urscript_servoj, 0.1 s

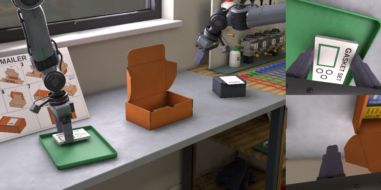R joints -24 33 -25 122 -4 -58 24, 335 -185 206, 48 12 -87, -35 94 -7, 0. L joints 26 60 -85 80 -31 -12 10, 267 406 29, 0 -12 -99, 100 3 0, 75. Torso joints 763. Base. Camera -1128 787 659, 85 -42 -32, -44 -90 -1
servoj([-0.4247, 0.5696, -0.4400, 2.1359, -0.0688, -1.0141, 0.4190]) # right
rq_move(255) # right
servoj([0.4484, 1.0450, -1.4843, 1.3959, -0.5336, -0.2052, 0.1688]) # left
rq_move(52) # left
set_torso([0.763])
set_base([0.000, 0.000, 0.0000])

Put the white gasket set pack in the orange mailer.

servoj([-0.4256, 0.5705, -0.4390, 2.1365, -0.0694, -1.0140, 0.4195]) # right
rq_move(254) # right
servoj([0.4551, 1.1257, -1.4559, 1.5348, -0.5736, -0.2510, 0.2410]) # left
rq_move(58) # left
set_base([0.000, 0.000, 0.0001])
